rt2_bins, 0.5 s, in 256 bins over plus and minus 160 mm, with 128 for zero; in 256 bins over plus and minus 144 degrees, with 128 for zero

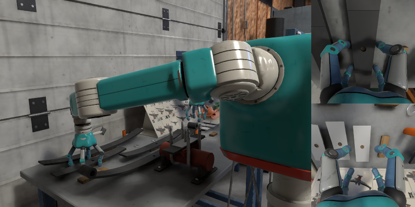R 594 -334 65, 0 0 -100, 58 82 0, 73, tips 0 -44 123, 43 0 123, 0 43 123, -43 0 123. L 585 336 13, 0 -1 -100, -60 -80 1, 80, tips 0 47 123, 46 0 123, 0 -47 123, -47 0 123. Base. Camera -201 705 381, 72 -67 -17, -68 -73 -3

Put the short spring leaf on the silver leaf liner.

0 128 128 128 128 128 128 106 128 128 128 128 128 128 128 128 128 128 128 128 128 128 133 128 128 128 93 128 128 128 128 128 128 128 128 128 128 128 128 128 128 128
